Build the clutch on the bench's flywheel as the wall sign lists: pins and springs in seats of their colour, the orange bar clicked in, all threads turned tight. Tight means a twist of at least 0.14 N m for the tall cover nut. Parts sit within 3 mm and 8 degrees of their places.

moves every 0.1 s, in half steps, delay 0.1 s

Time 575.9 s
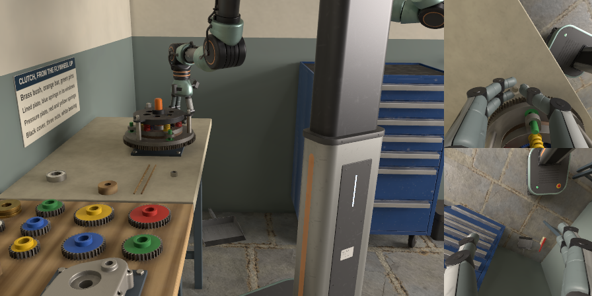C519 R605558643500600500412500453126t500425646i512574647m488574647e671503598 L466597614499600501575501434004t500510643i512490645m488487645e503532542

L509416430500458502500
L505440414500460504500t500482491i500516493m500517493
L502460404500460504500t500483491i500515493m500516493
L510472402500456504500t500484492i500514494m500515494
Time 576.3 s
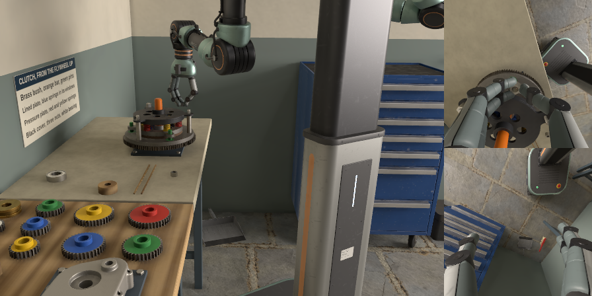C519 R606558643500600500412500453126t500425646i512574647m488574647e671503598 L468579600497600502591504459004t500510644i512489645m488488646e507534530

L519478407500452502500t500485493m500514494
L519484425500458502500i500513495
L516488449500470502500t500486493
L509494472500484502500i500512495m500513494
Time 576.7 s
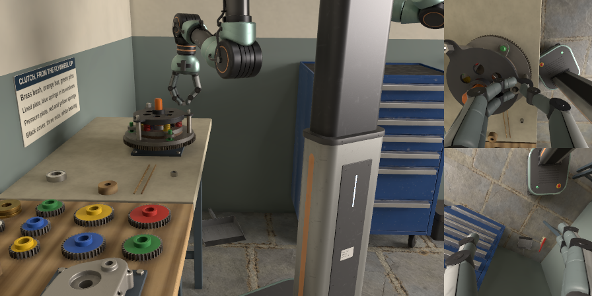C519 R605558642500600500412500453126t500425646i512574647m488574647e671503598 L471575581494600501599506489005t500510644i512489645m488488646e510533512

Lt500487494i500511495m500512495
Lt500488494
Lt500489495i500510496m500511496
hold
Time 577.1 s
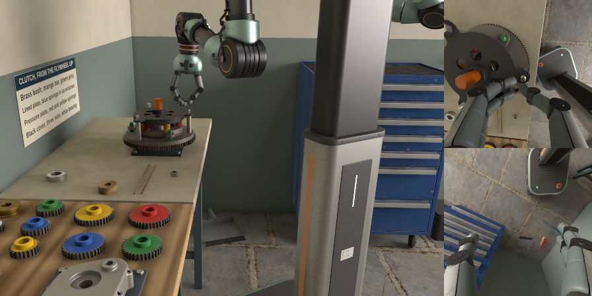C519 R606558643500600500412500453126t500425646i512574647m488574647e671503598 L472574578493600501600507496005t500511644i512489646m488488646e512532509

hold
L512510502498500500500
L522520507t500489495i500509496m500510496
L520522505
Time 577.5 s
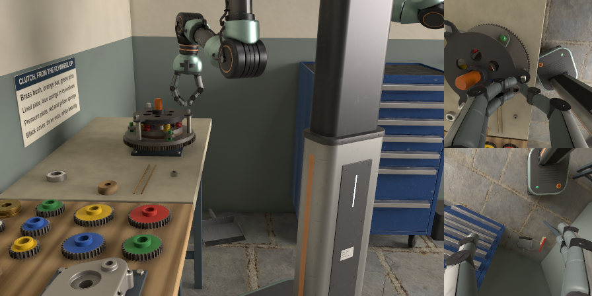C519 R605558642500600500412500453126t500425646i512574647m488574647e671503598 L473575578493600500600507496005t500511644i512490646m488488646e514532510

L508516502
L500516498
L498514498
L500508496
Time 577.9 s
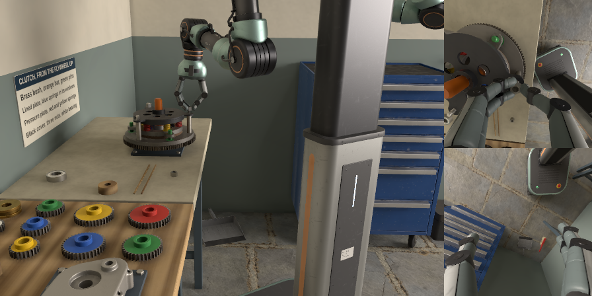C519 R606558643500600500412500453126t500425646i512574647m488574647e671503598 L475579580493600500600507496005t500511644i512489646m488487646e518532511

hold
hold
L500500496500520500500
L500500496500546500500
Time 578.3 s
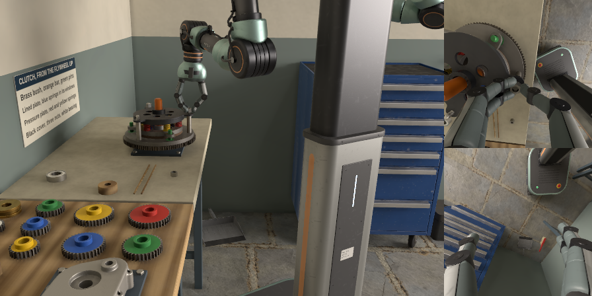C519 R606558643500600500412500453126t500425646i512574647m488574647e671503598 L475580579493600500600507496005t500511644i512489646m488487646e518532511

L498500494500580500500
L498500492500606500500
L496500494500618500500
L496500494500620498500
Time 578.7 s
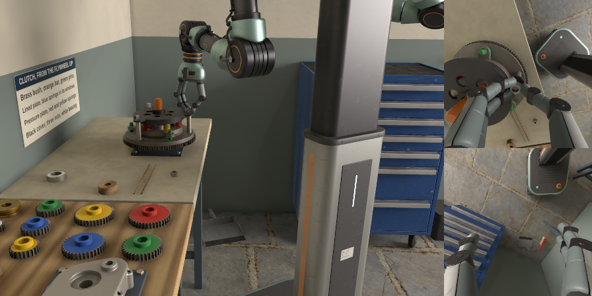C519 R606558643500600500412500453126t500425646i512574647m488574647e671503598 L475580579494600503584507447005t500511644i512489646m488487646e517532508

L494500496500622498500
L494500496500622500500i500510496m500511495
L494500498502622500500
L494500500502622500500t500487494m500510496
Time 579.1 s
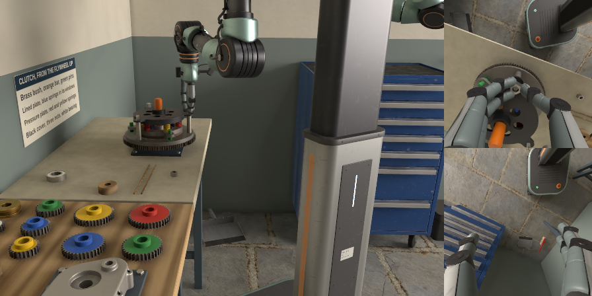C519 R605558642500600500412500453126t500425646i512574647m488574647e671503598 L474580578499600506515506401005t500511644i512489646m488488646e510531504

L494500500500620500500
L494500502500620500500
L496500504500618500500
L496500504500616500500
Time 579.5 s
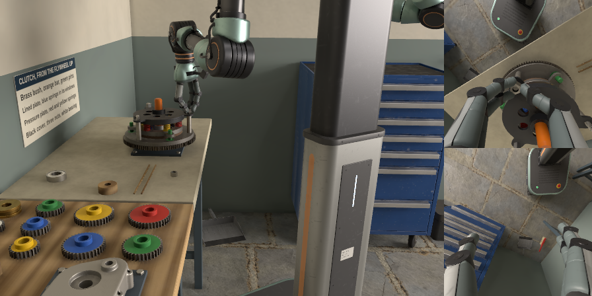C519 R606558642500600500412500453126t500425646i512574647m488574647e671503598 L473580578505600505434507425005t500511644i512489646m488488646e504531504

L498500504500614500500
L498500504500616500500
L500500504500616500500
L502500504502614500500
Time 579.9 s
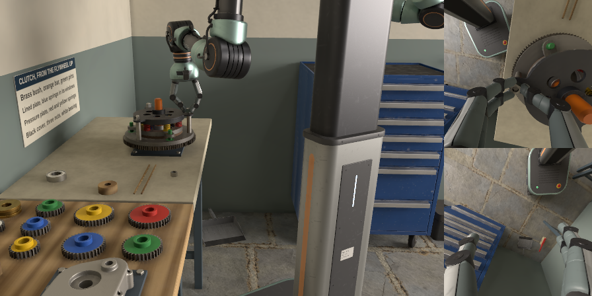C519 R606558642500600500412500453126t500425646i512574647m488574647e671503598 L473580579507600500400507499005t500511644i512489646m488488646e503532508

L502500504502600500500t500490495i500507497m500508497
L502500502500574500500t500499499i500500499m500501499
L502500500502528504500t500508501i500493501m500495501
L502500498504482506500t500510502i500492501m500493501
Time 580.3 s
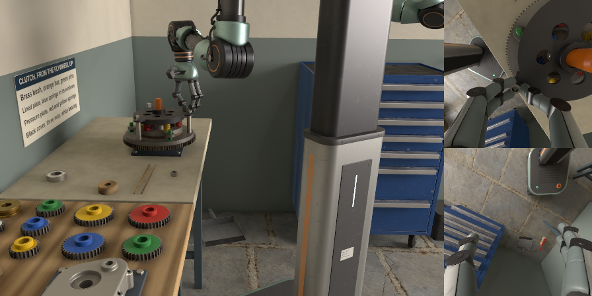C519 R605558642500600500412500453126t500425646i512574647m488574647e671503598 L473580580506600496422507563006t500511644i512488646m488487646e505533512

L502498496504436506500t500509502i500492501m500493501
L500498494502404504500t500504501m500496501
L498498492500388502500t500501500i500498500m500499500
L500498494500382500500i500501500
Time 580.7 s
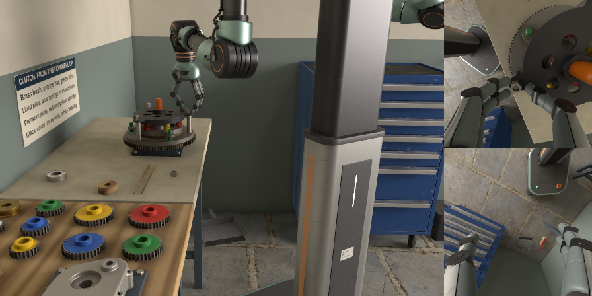C519 R606558643500600500412500453126t500425646i512574647m488574647e671503598 L473580580503600499405503532024t500521646i512480647m488480647e507533510

L500498494500384500500
L502500494500384500500
L502500494500384500500
L504498496500380500500
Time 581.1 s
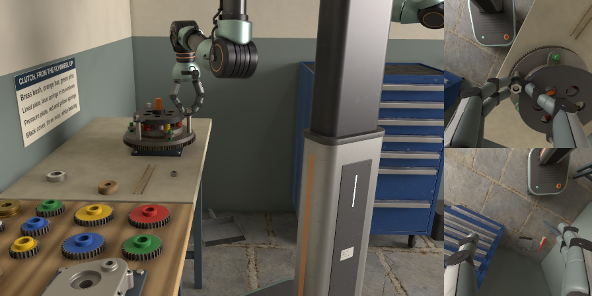C519 R605558643500600500412500453126t500425646i512574647m488574647e671503598 L473580579502600501414503450023t500521646i512480647m488480647e507532508

L502498496500378500500
L504500498502378500500
L504500498500378500500
L504498498500378500500
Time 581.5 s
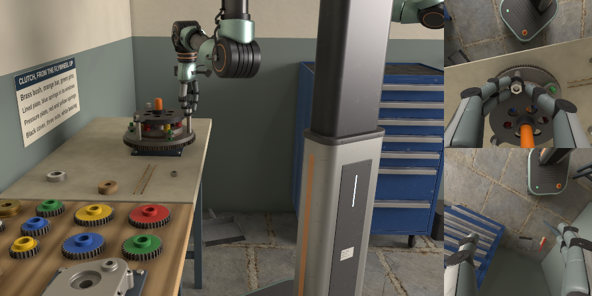C519 R606558643500600500412500453126t500425646i512574647m488574647e671503598 L474580579500600503482503402023t500521646i512481647m488480647e509532507

L502498498500378500500
L502500500500378500500
L502500500500376500500
L502498500500378500500
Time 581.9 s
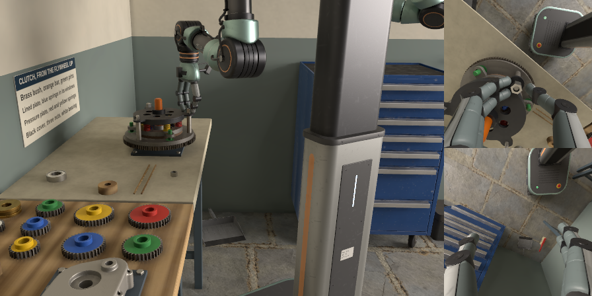C519 R606558643500600500412500453126t500425646i512574647m488574647e671503598 L474580579498600502564503424023t500521646i512481647m488480647e512532508

L502498500500378500500
L500500502500376500500
L500500502500376500500
L498498502500380500500
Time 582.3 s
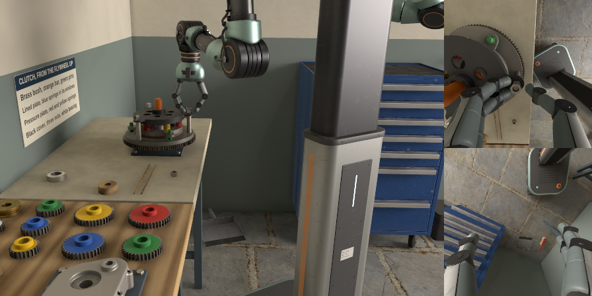C519 R606558643500600500412500453126t500425646i512574647m488574647e671503598 L475580579498600500600502501023t500521646i512481647m488480647e514532510

L498498500500384500500
L496500500500386500500
L498500500500390502500t500494500i500505500m500505500
L498498500500410502500
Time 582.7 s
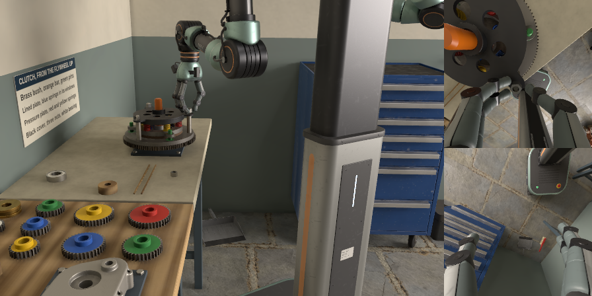C519 R606558643500600500412500453126t500425646i512574647m488574647e671503598 L475580580499600498566503575023t500521646i512481647m488480647e513533512

L498498498500438500500t500494500i500505500m500505500
L498498498500470500500t500496500i500505500m500505500
L500500498500496500500t500494497i500504498m500505498
L502500498500526500500t500486493i500510495m500511495
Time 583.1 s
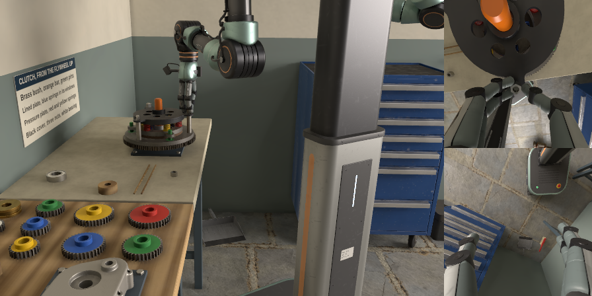C519 R606558643500600500412500453126t500425646i512574647m488574647e671503598 L474580580499600497524503597011t500514646i512486647m488485647e512533513

L502498498500554500500i500510495m500511495
L502498496500584500500t500487494i500510496
L502498496502604500500t500483492i500513495m500512495
L502496494502616500500t500483491i500513494m500513494
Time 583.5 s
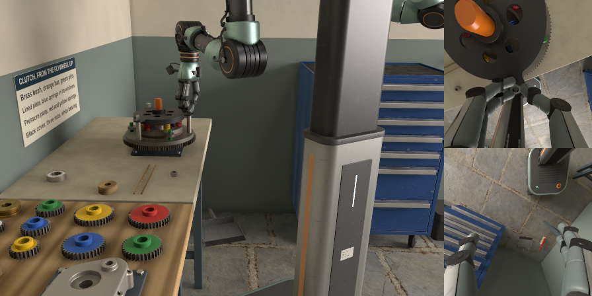C519 R605558643500600500412500453126t500425646i512574647m488574647e671503598 L474580580498600497556503583006t500511644i512488645m488488645e513533513

L500496494500616500500t500482491i500514494m500514494
L500498494500618500500t500481490i500515494m500515494
L500496494500620500500t500482491i500514494m500513495
L498496494500624500500
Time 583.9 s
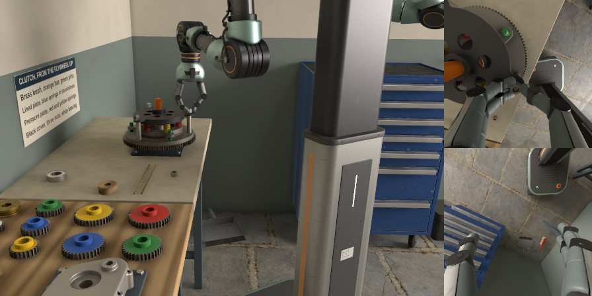C519 R606558643500600500412500453126t500425646i512574647m488574647e671503598 L475580579497600499599503515005t500511644i512489645m488488645e514532511

L498498496500622500500t500480489i500516493m500515493
L498498496500622500500t500479488i500517492m500516493
L496498496500622500500t500478488
L496498498500622500500t500479488i500516493
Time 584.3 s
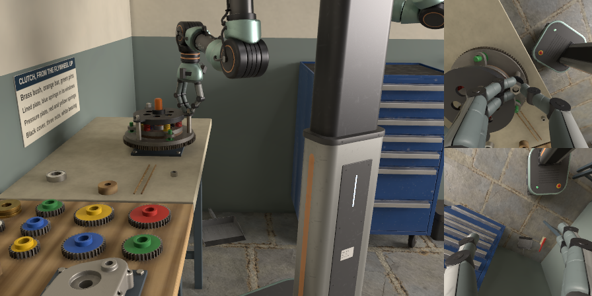C519 R606558642500600500412500453126t500425646i512574647m488574647e671503598 L475581579497600502574503433005t500511644i512489645m488489645e513532508

L496496498500622500500t500479489
L496498500500624498500m500515494
L496498500500622498500
L498496500500624500500t500480489i500515493m500514494
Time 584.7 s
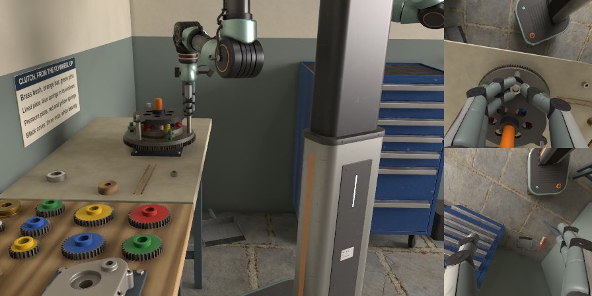C519 R605558642500600500412500453126t500425646i512574647m488574647e671503598 L474581578500600503495503400005t500511644i512489645m488489645e509532507

L498498502500622500500t500481490i500515494m500513494
L498498502500622500500i500514494
L498498502500620500500t500482490
L500498502500614500500
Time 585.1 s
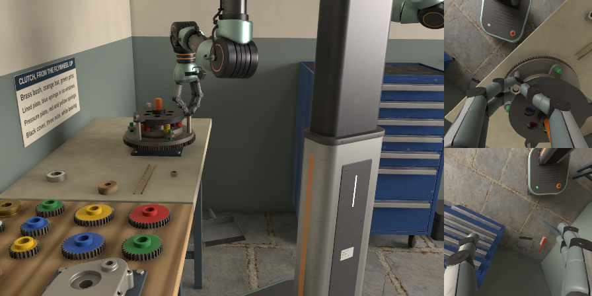C519 R605558642500600500412500453126t500425646i512574647m488574647e671503598 L473581579502600502420503440005t500511644i512489646m488489645e507532507

L500498502500616500500t500482491m500512495
L502498502500616500500
L502498502500618500500t500484492i500512495m500511495
L502498502500600500500t500493497i500506498m500505498
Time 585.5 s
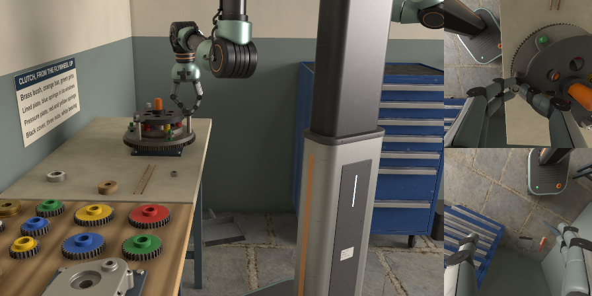C519 R605558643500600500412500453126t500425646i512574647m488574647e671503598 L473581580503600499402503518005t500511644i512489646m488489646e507533509

L502498500500574500500t500501500i500499500m500499500
L502498498500546500500t500502500i500499500m500499500
Lt500502500i500498500m500498500
L500498498t500503500i500497500m500496500
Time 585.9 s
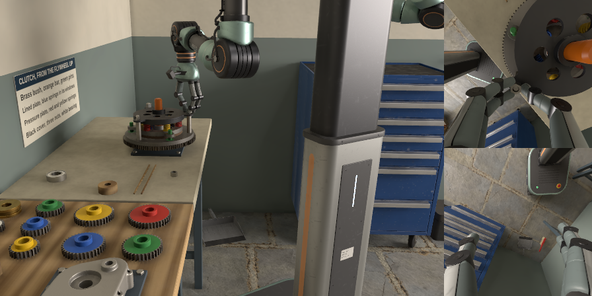C519 R606558643500600500412500453126t500425646i512574647m488574647e671503598 L473581580502600498427503568009t500513645i512487646m488488646e508533511

Lt500505500i500495500m500494500
Lt500505500i500494500m500494500
hold
L500498496502484500500t500502501i500498501m500498501
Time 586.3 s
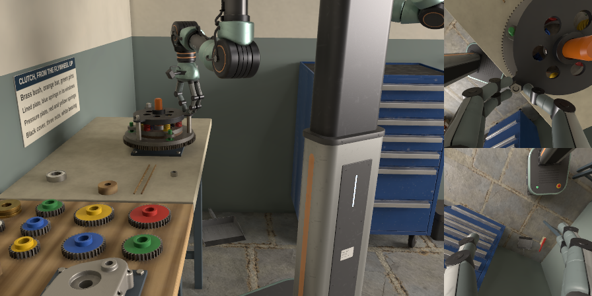C519 R606558643500600500412500453126t500425646i512574647m488574647e671503598 L473580580502600498428503569019t500518645i512482646m488482646e508533511

L500496496502462500500
L498496496500432500500
L498498496500404500500t500501500i500501500
L498500494500388500500
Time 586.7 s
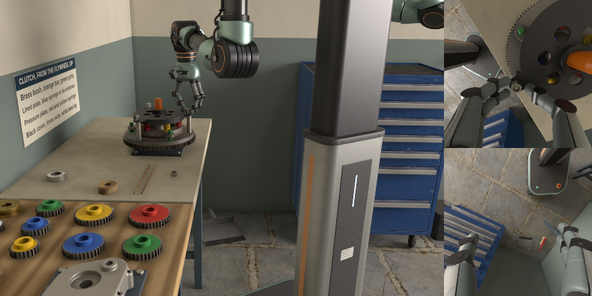C519 R606558643500600500412500453126t500425646i512574647m488574647e671503598 L473580580502600499412503548023t500520646i512480647m488480647e507533510

L500500494500386500500
L502498494500382500500
L502498494500384500500
L502498494500380500500
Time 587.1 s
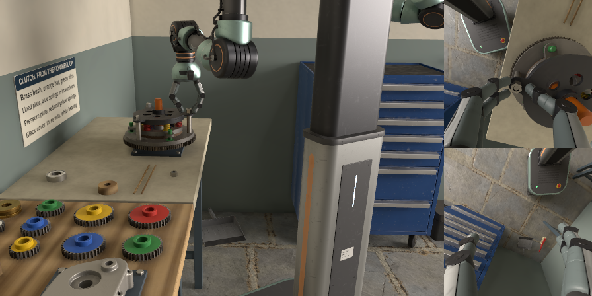C519 R605558643500600500412500453126t500425646i512574647m488574647e671503598 L473580579502600501405503470023t500521646i512480647m488480647e507532508

L502498496500378500500
L502500496500380500500
L504500498502376500500
L504498498502378500500
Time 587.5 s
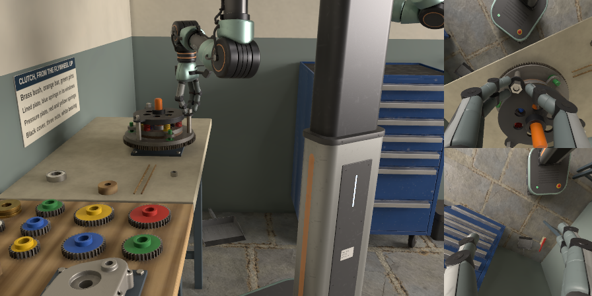C519 R606558643500600500412500453126t500425646i512574647m488574647e671503598 L474580579501600502461502408023t500521646i512480647m488480647e508532507

L504498498500378500500
L504500498500376500500
L502500500500376500500
L502498500500380500500
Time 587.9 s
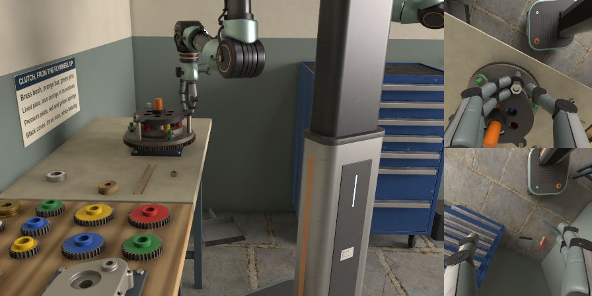C519 R606558643500600500412500453126t500425646i512574647m488574647e671503598 L474580579498600502547503412023t500521646i512480647m488480647e511532507

L502498502500378500500
L502500502500376500500
L500500502500376500500
L498498502500378500500
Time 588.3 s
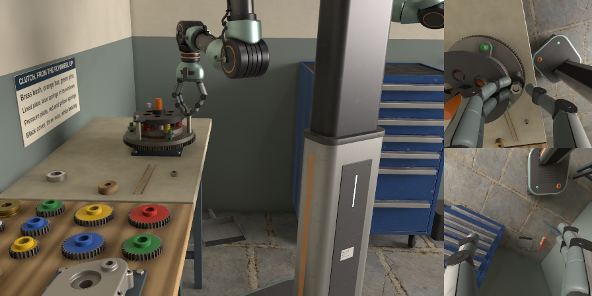C519 R606558643500600500412500453126t500425646i512574647m488574647e671503598 L475580579497600500598503479023t500521646i512480647m488480647e514532510

L498498500500380500500
L498498500500382500500
L498500500500382500500
L496500500500390500500t500495500i500506500m500505500
